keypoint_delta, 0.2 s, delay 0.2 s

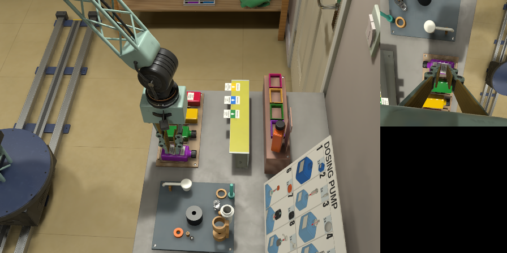R -131 1152 797, 1 100 -1, -99 1 11, 20. Camera 1204, -5 80 60, 100 6 0

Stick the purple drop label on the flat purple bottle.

R499501499510500499489500501
